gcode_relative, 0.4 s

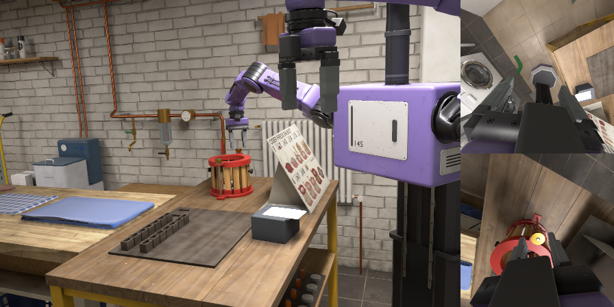R 92 -804 183, 0 0 -100, -95 30 0, 45. L 536 209 436, 0 0 -100, 0 -100 0, 94. Base. Camera 1006 772 494, -48 -86 -19, -87 49 -6

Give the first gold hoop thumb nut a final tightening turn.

T1 G91 G1 X51.1 Y42.6 Z21.5 A-0.1 B-0.1 C2.3 S45.0
